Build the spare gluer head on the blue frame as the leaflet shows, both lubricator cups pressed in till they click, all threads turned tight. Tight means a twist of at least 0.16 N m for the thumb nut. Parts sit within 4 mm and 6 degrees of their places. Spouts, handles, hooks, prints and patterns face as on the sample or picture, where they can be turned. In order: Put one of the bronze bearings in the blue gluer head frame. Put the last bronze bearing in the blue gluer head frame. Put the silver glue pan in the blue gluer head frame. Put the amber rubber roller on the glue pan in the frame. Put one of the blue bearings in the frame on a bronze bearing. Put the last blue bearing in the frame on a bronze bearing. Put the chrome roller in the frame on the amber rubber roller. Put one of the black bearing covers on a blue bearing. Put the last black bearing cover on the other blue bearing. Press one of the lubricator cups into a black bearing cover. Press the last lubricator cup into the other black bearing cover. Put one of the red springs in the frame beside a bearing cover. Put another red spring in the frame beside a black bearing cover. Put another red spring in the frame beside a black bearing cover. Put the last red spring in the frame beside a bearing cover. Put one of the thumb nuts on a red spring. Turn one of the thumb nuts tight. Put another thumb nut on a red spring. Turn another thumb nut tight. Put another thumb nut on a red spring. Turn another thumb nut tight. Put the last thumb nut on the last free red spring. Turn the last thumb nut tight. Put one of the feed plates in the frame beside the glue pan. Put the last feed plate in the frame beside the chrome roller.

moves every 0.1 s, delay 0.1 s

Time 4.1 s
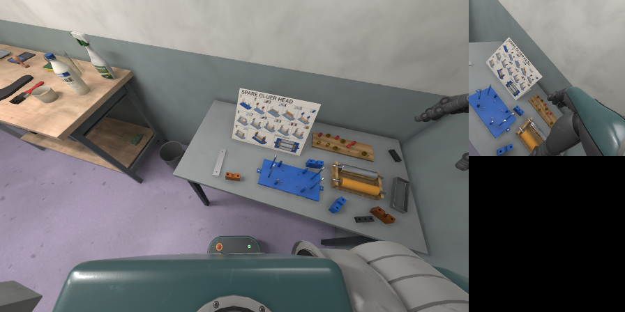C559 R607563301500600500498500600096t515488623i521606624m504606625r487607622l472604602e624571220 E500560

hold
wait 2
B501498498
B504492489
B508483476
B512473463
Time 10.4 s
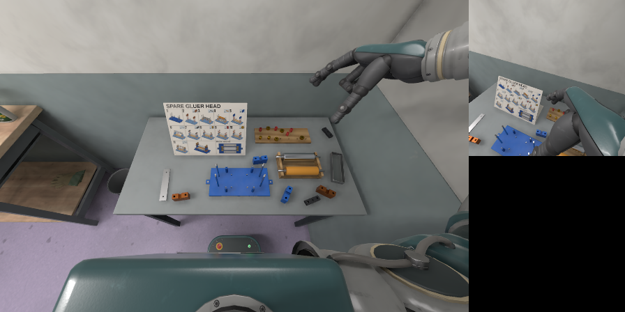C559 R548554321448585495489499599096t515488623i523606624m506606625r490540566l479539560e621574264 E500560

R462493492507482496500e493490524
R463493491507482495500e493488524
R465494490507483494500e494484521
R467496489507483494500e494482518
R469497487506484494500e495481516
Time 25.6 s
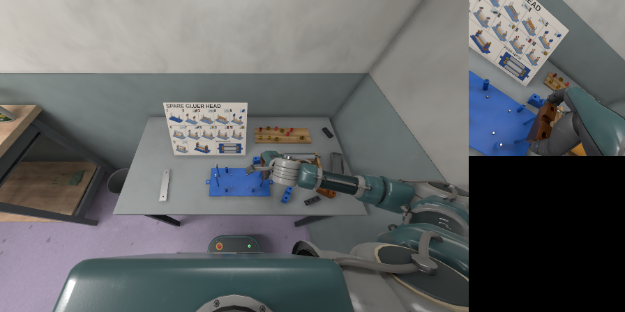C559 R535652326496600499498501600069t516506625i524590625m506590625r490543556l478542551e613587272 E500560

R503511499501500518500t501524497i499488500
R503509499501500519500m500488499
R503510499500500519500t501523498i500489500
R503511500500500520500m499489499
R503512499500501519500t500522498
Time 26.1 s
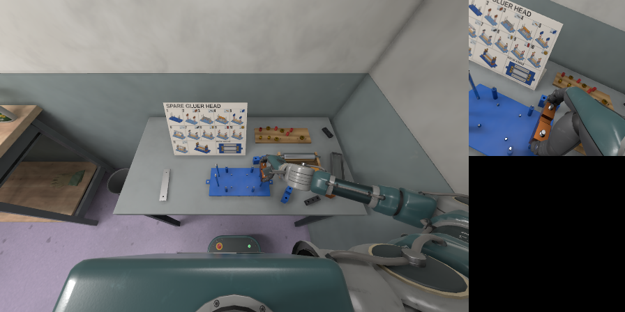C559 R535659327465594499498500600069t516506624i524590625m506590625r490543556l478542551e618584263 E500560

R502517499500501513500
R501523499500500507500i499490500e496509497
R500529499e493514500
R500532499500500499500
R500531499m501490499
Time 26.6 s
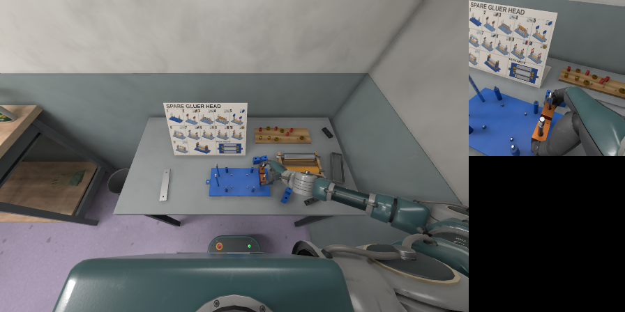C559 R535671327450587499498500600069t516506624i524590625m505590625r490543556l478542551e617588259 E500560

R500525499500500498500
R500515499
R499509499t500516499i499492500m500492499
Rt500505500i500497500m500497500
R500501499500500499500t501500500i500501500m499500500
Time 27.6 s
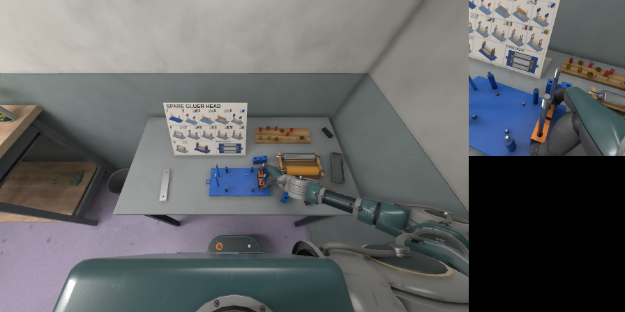C559 R535681327453588499498500600076t516502624i525593625m506593625r490543556l478542551e613595259 E500560

Rt499494500i499503500r500499504l500499504
Rt499499500
Rr500497504l501498504
Rr500498504
Rl501499503
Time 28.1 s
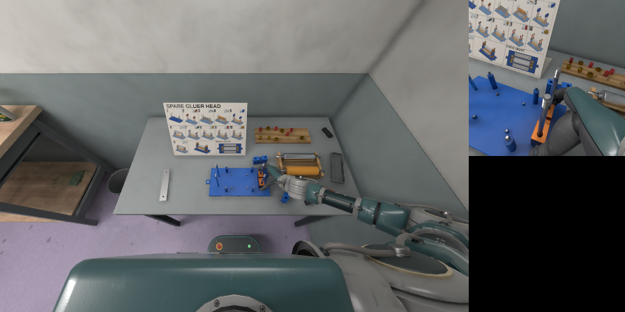C559 R535681327453588499498500600087t515496624i524598625m506598625r490540562l478540557e613595259 E500560

Rr500500502
Rr500500502
R499498499l500500501
R499491499
R499482499
R498471499
R499463499t500498500i500502500m501502500
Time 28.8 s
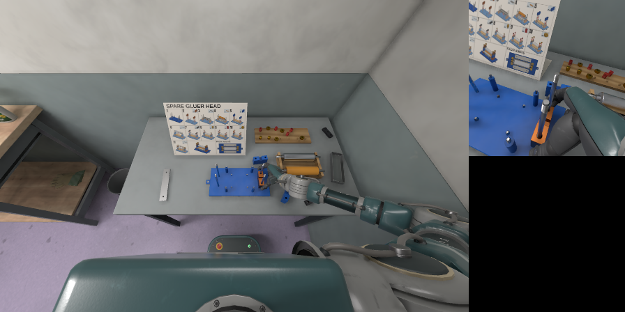C559 R535677327453588499498500600087t515496624i524598625m506598625r490540566l479539560e615593259 E500560

R499459499
R499459499t500498500m500502500e512473502
R498459499e511473502
R500459499500499500500
R508461501500495498500
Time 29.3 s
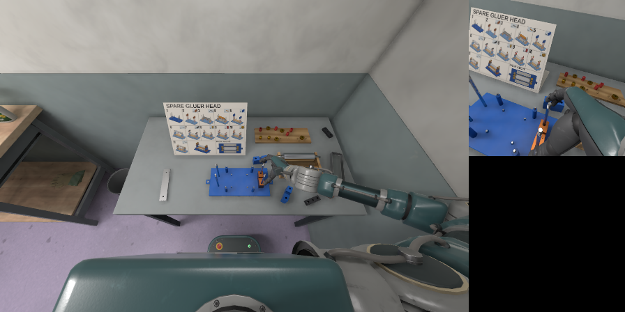C559 R535655327453588499498500600092t515493624i524600625m506600625r490540566l479539560e621578260 E500560

R518466502500490495500
R531476505501486493500
R539486505501484493500
R542494506501484493500
R540498506502484493500
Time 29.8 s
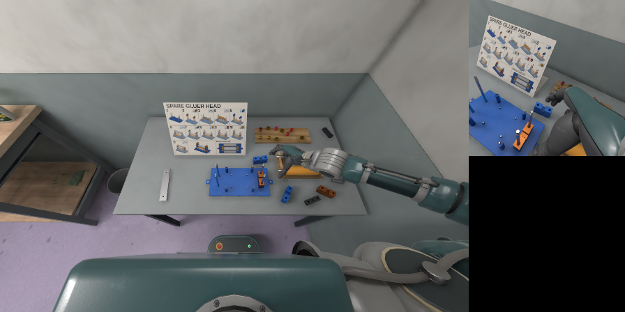C559 R548642328462592492481500598092t515493624i524600625m506600625r490540566l479539560e626564256 E500560

R539501506502485493500
R539501505503485494500
R536501504503485494500
R529500503503487495500
R519500501502491497500
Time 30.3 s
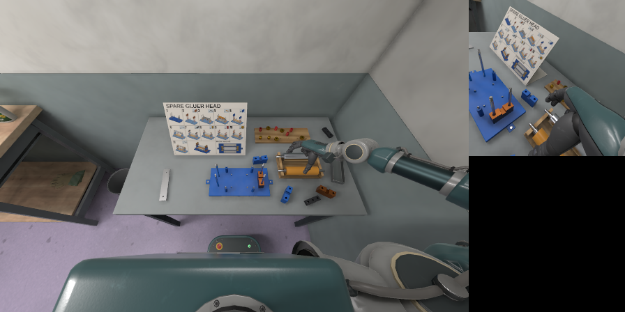C559 R571643332476596488453500588092t515493624i524600625m506600625r490540566l479539560e627559252 E500560

R508500500
hold
hold
hold
B497500500
B486500500
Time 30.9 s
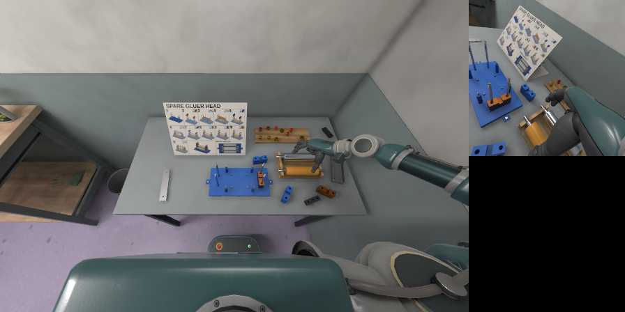C559 R575643333478597488449500586092t515493624i524600625m506600625r490540566l479539560e627559252 E500560

B471500500
B458500500
B451500500
B453500500
B462500500
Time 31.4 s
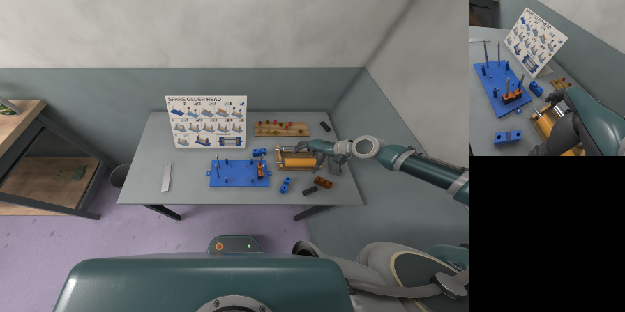C559 R575643331479597488449499586092t515493624i524600625m506600625r490540566l479539560e627558251 E500560

B477500500
hold
hold
hold
hold
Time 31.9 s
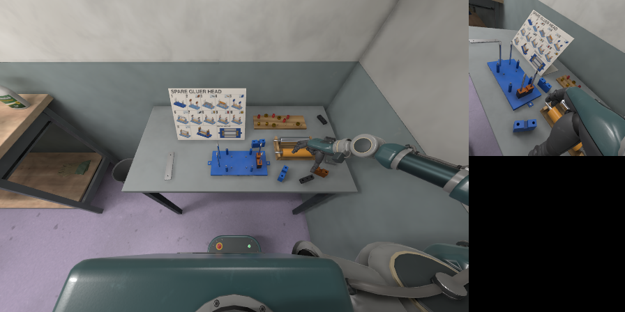C559 R575643333478597488449499586092t515493624i524600625m506600625r490540566l479539560e627559254 E500560

hold
hold
hold
hold
hold
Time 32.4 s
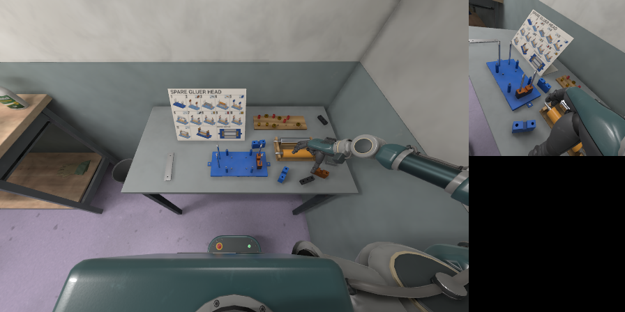C559 R575643333479597488449499586092t515493624i524600625m506600625r490540566l479539560e627559252 E500560

hold
hold
R500500499
R505503501500498498500
R512509504500496496500
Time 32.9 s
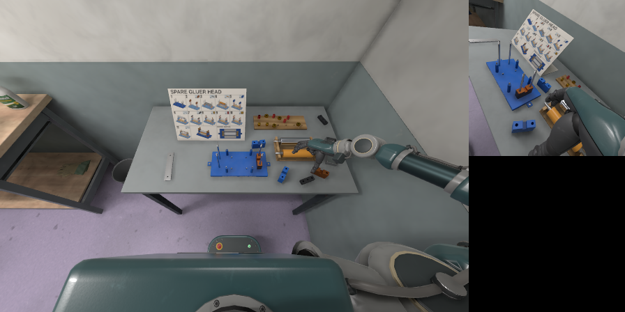C559 R576644333479597487448500585092t515493624i524600625m506600625r490540566l479539560e627559253 E500560

R518514506501494495500
R525518507501492494500
R530521508501489493500
R533523507501488493500
R535525506502487494500
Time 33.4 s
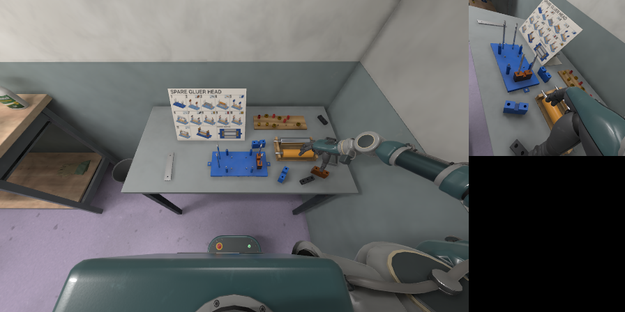C559 R588652337491599486437505577092t515493624i524600625m506600625r490540566l479539560e625562257 E500560

R535525505503486495500e493521511
R532525503504485496500
R530524500505486498500
R527521498506488499500
R523518496506489499500
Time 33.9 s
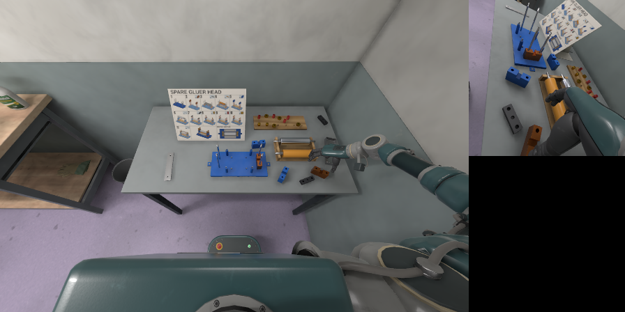C559 R606666339499600492420504560092t515493624i524600625m506600625r490540566l479539560e622572262 E500560

R518515496505491500500
R513512496504493500500
R508509496504495500500
R504504497
R501501498501499500500
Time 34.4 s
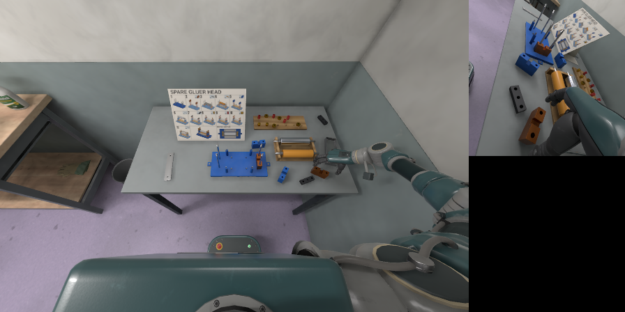C559 R614673338499600500413499549092t515493624i524600625m506600625r490540566l479539560e619579264 E500560

hold
hold
hold
R497502500
R496507500500500499500
R495514501
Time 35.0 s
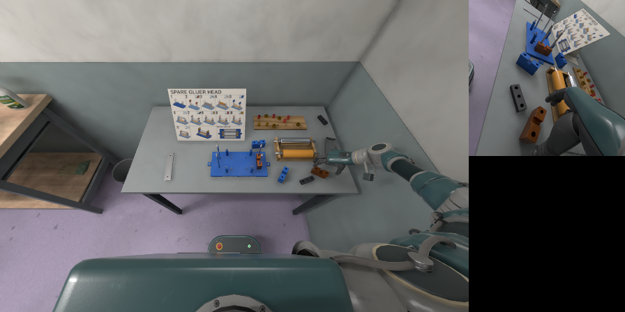C559 R614674338499600500413499549092t515493624i524600625m506600625r490540566l479539560e619580265 E500560

R495518501t500503500i500497500m500497500
R496519500t500506501
R498517499t501520502i499491501m500490500r500501498l500500498
R498511498t500502500i500499500m500498500r500501500l501500500
R499505499t500515500i500492501m500492500r500500499l500500499
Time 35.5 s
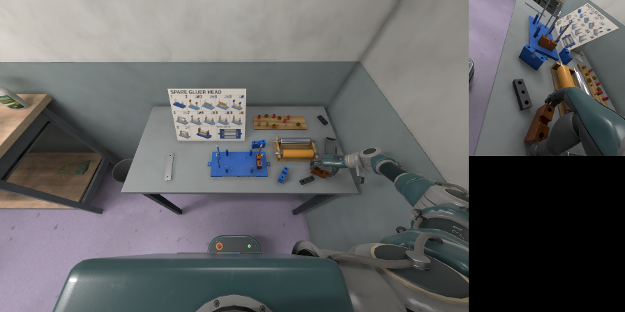C559 R613683339500600500413500549074t515504626i523593626m506593625r490540565l479539559e615586268 E500560

R498502499t500493498i500503499m500503500r500500501l500500501
Rt500491498r500500501
Rt500490498i500504499
Rt500502500i500497500m500496500
Rt500507500i500494500
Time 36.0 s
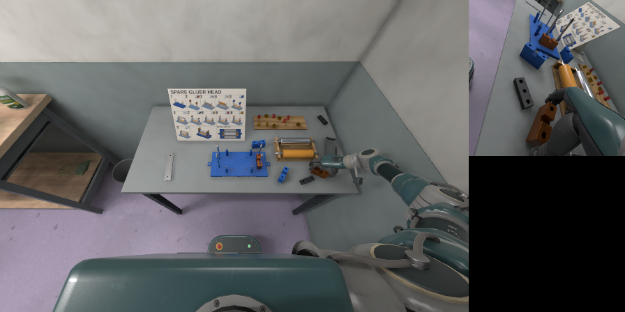C559 R613684339500600500413500549085t515496624i523596625m506596625r490540566l479539560e614588269 E500560

Rt500508501i500494500m500495500
Rt500506500i500494500m500495500
Rt500506500i500499500m500495500
Rt500509501i500495501m500496500
Rt501526499i499487501m500489499r500500498l500501498
Rt502541493i499478499m500481497r500500497l501500497
Rt503544491i499476498m500478496r500500497l501501497
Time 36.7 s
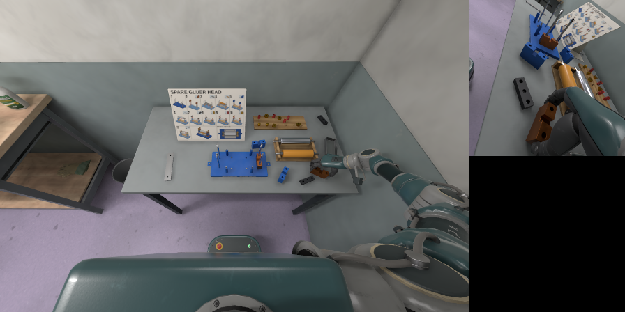C559 R613684339500600500413500549070t515505625i523590626m506590625r490540565l478539559e614588269 E500560

Rr500500497l501501498
Ri498476498r500500497l500500498
Rt503544490r500500497l500500498
Rm499478496r500500497l500500498
R499498499
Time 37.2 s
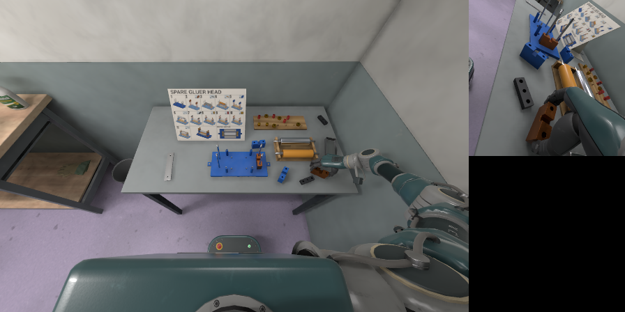C559 R613684339500600500413500549068t515506625i523589626m506589625r490540560l479540555e614587269 E500560

R498493499500501500500r500501498l500501498
R497486500
R490473501500504500500
R480463501501506500500r499501498l500501498
R469458502501509500500e518468484
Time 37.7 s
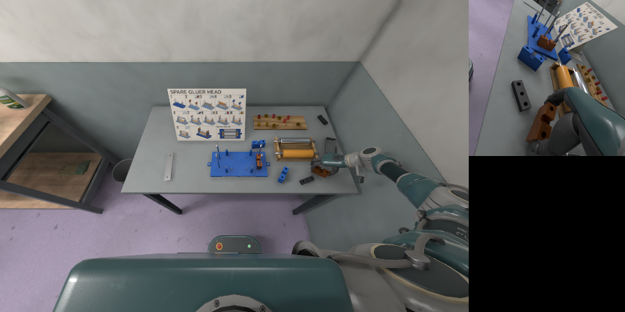C559 R611680339500600499414500551068t515506625i523589626m506589625r490541558l478541552e616584265 E500560

R461460503500510500500e514469488
R456464504500510500500
R454467504500510500500
R453469504500510501500
R453470504500510501500
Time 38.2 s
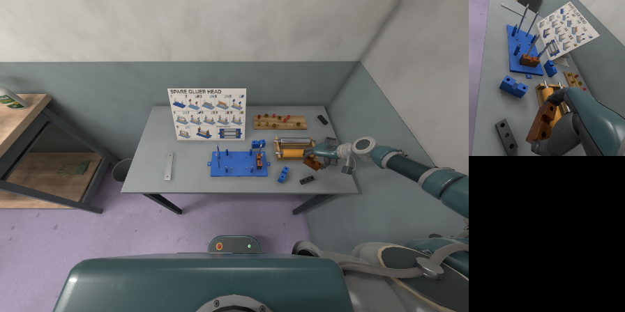C559 R593661341501600500424501565068t515506625i523589626m506589625r490542556l478542551e623569259 E500560

R452470504500510501500
R452470504500511501500
R452470504500511500500
R453470503500510500500
R453470504500510500500
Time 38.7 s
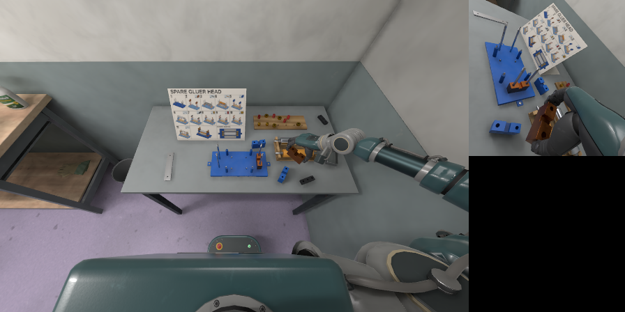C559 R569647343500600500437500577068t515506625i523589626m506589625r490542556l478542551e624565261 E500560

R453471503500511500500
R452471504500511500500
R453470504500511501500e486508528
R453470504500510501500e484507531
R453470504500510500500e480507535
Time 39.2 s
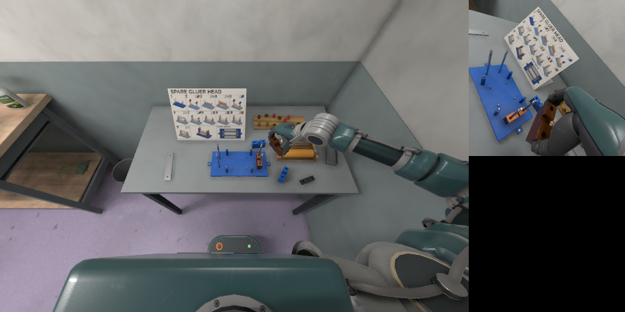C559 R545632345500600499452501588068t515506625i523589626m506589625r490542556l478542551e619569272 E500560

R453471503500510500500e476509537
R453471503500510500500e471507540
R453471503500510500500e468505541
R453471503500510500500e464502541
R453471503500510500500e458499541
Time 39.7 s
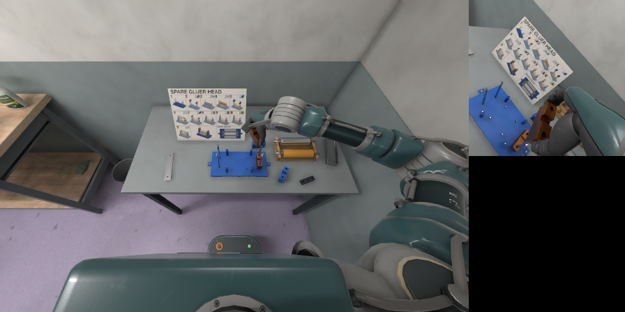C559 R521618347500600499468501595068t515506625i523589626m506589625r490542556l478542551e606573292 E500560

R453470504500510500500e456496539
R453470504500510500500e451494537
R453470503500510500500e449490534
R453471503500510500500e448488530
R455472503501509500500e447486525
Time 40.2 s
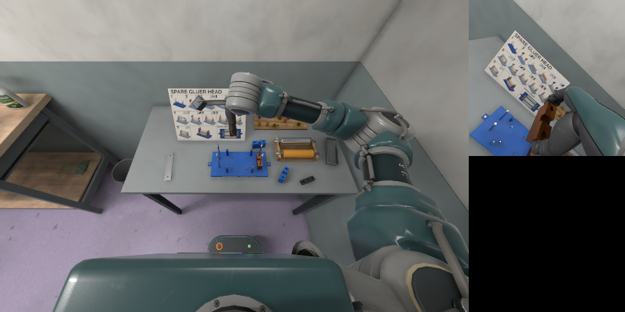C559 R497604349500600499486501599068t515506625i523589626m506589625r490542556l478542551e582571311 E500560

R463477502501508499500e457488518
R474483501500506500500e469491511
R487490500500503500500
R496495499
hold
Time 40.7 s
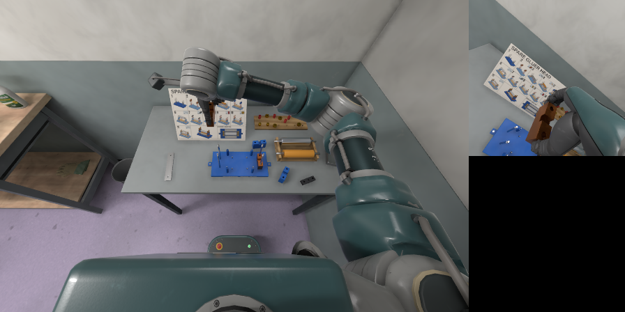C559 R482594351500600499499501600068t515506625i523589626m506589625r490542556l478542551e563566320 E500560

hold
Rt502543490r500501500
R498502498
R498507498e500508500
R499514499e500515500
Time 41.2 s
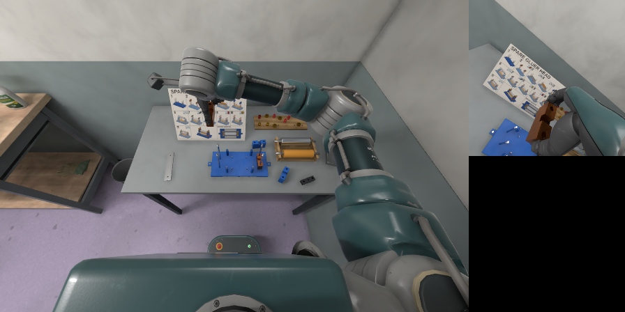C559 R482594351500600500499500600068t515506625i523589626m506589625r490542556l478542551e562566320 E500560

R500519499e500520500
R499523499e501523500
R499525498e500524500
R499524498e500524500
R499521499e500523500
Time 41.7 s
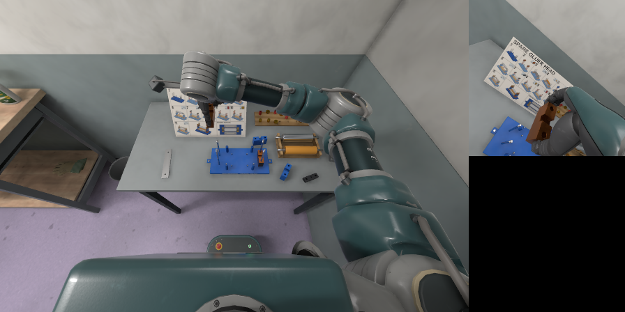C559 R482596351500600500499500600068t515506625i523589626m506589625r490543556l478542551e563567320 E500560

R499519499e499522500
R499519499e499521500
R499518498e500520500
R499518498e500519500
R499516499e500518500
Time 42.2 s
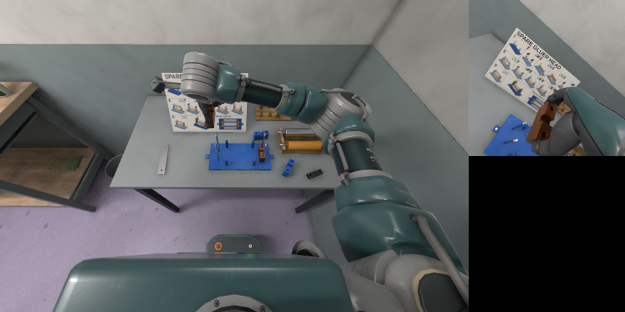C559 R482596351500600500499500600068t515506625i523589626m506589625r490543556l478542551e563567320 E500560

R499516499e499517501
R499518499e499520501
R499521498e499522500
R499519499e499520500
R499517499e500518500
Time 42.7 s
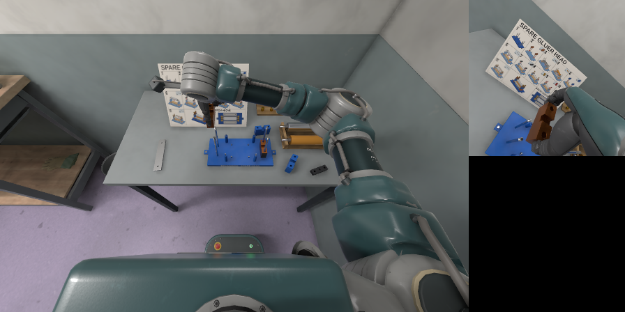C559 R482596351500600500499500600068t515506625i523589626m506589625r490543556l478542551e563567320 E500560

R499514499e499517501
R499510498e499515501
hold
hold
hold
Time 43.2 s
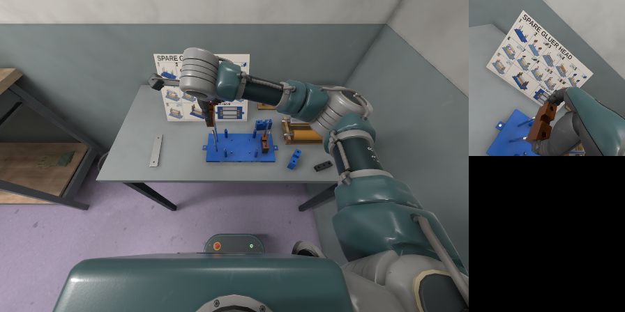C559 R482594351500600499499501600068t515506625i523589626m506589625r490543556l478542551e562566320 E500560

hold
hold
R501506500
R503513501
R503516500
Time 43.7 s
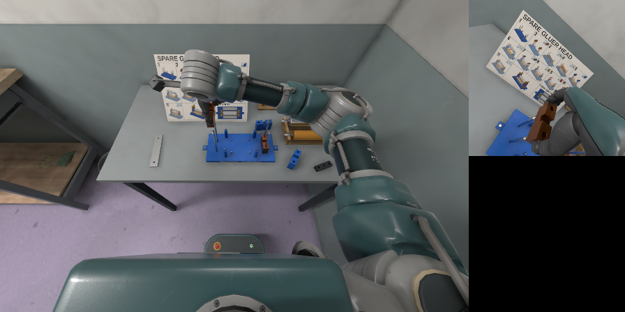C559 R482597351500600499499501600068t515506625i523589626m506589625r490543556l478542551e564568319 E500560

R501512499
R499506499
hold
R499499499
hold
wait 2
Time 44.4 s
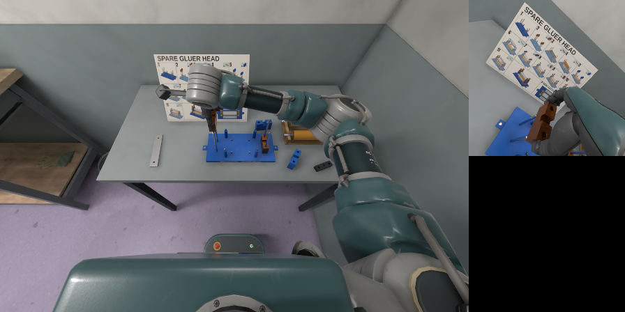C559 R483601351500600500499500600068t515506625i523589626m506589625r490543556l478542551e564570319 E500560

R498500499500501500500
R498502500501501500500
R498502500
R499501500
R499502499
R499503498
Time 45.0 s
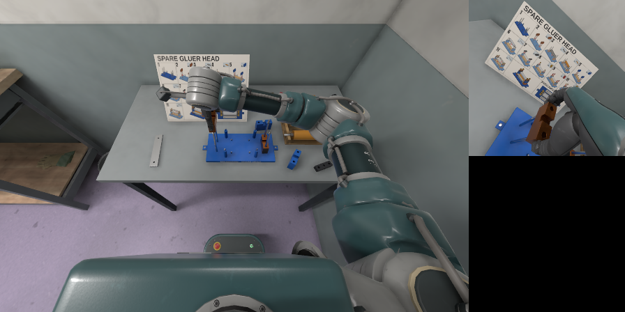C559 R482603352500600500500500600068t515506625i523589626m506589625r490543556l478542551e564571318 E500560

R499504498
R499503499
R499502499
hold
hold
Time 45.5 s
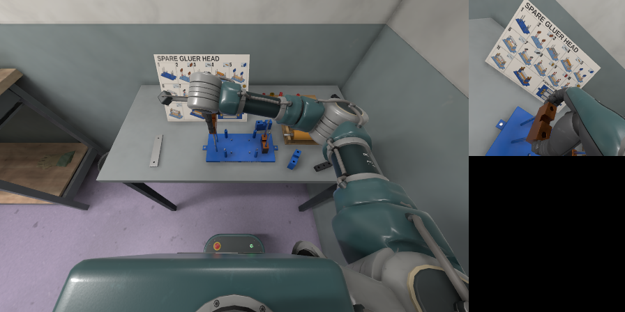C559 R482605352500600500500500600068t515506625i523589626m506589625r490543556l478542551e564573318 E500560

hold
R499504499t502537493i499480498m500481497
R499512499t501532495i500483499m500484498
R500518499500501504500t501529496i500484499m500485498
R501518499500501509500t501527497i499485500m500487499
R502515498500500514500t502525498i499486500m500488499e523517487
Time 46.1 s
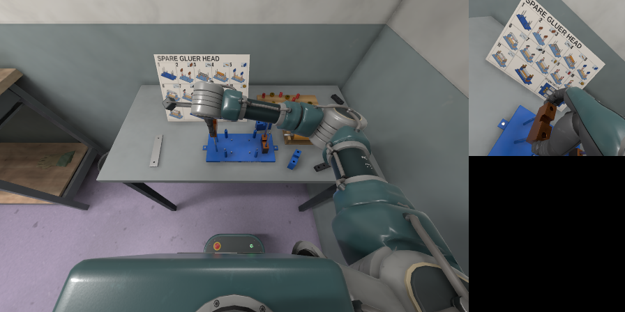C559 R483611352496600500500500600069t514506624i524589625m506589625r490543556l478542551e565576317 E500560

R503512499501500517500t502524498i499487500e528517484
R502510499501500520500t502523498m500489499e529520480
R502510499500500520500i499488499e529520478
R502510499500500520500t502523498e527519477
R502512499500500518500t502522499
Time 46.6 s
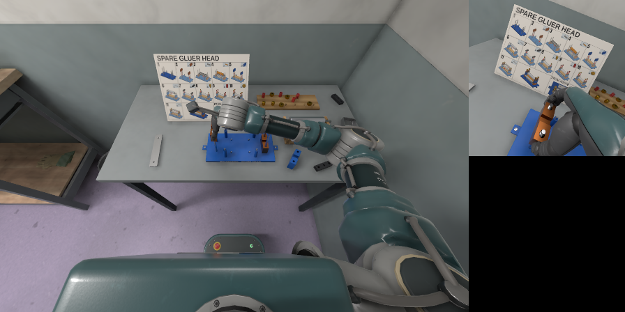C559 R483618352465594500500500600069t514505624i523589625m506589625r490543556l478542551e578585308 E500560

R502518498500500513500
R501524498501500508500i500489500m500490499
R499530498500500502500
R499532499500500499500
R499529499500500498500e496509495
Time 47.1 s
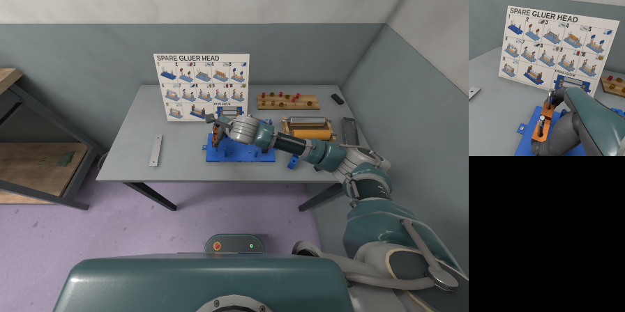C559 R483629352451587500500500600069t514505625i524589625m506589625r490543556l478542551e585594299 E500560

R499525498500500498500e497507496
R499516499e498504498
R499509499t502516499i499492500m500493499
R499502499t501505500i500497500m500497500
Rt500499500i500501500m500501500
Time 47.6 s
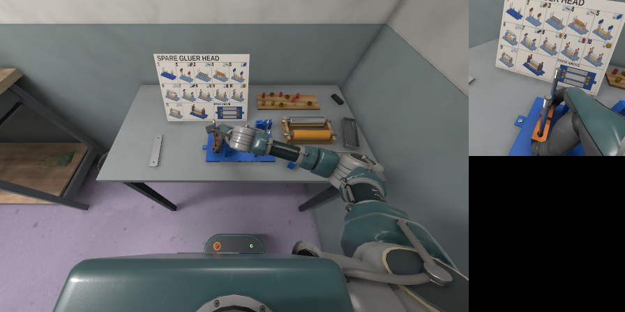C559 R483639352452588500500500600071t515504624i524590625m506590625r490543556l478542551e584598297 E500560

Rt500499500i500501500m500501500
Rt500499500i500502500m500502500
Rt500498500i500502500m500502500
R499500499t500494500i500506500m500505500r500499501l500499501
R499500499t500493500i500506500m500506500r500497503
Rr500498506l501498505
Rl501499504
Rr500500503l501499506
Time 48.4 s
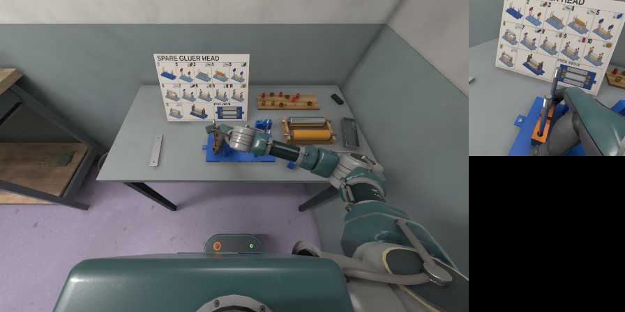C559 R483639352452588500500500600087t514496624i524598625m506598625r490540559l478540553e584598297 E500560

Rr500500502
Rr500500502l500499503
Rr500500502
Rr500500502l500500501
Rr500500502
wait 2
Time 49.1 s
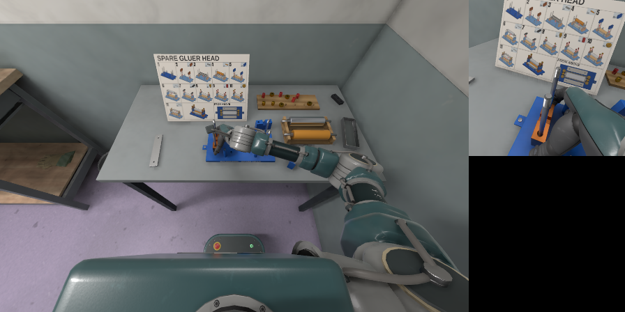C559 R483639352452588500500500600088t514495624i524598625m506598625r490540566l478539560e584598297 E500560

R500500500
hold
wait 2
R499491499
R499481499
R499470499
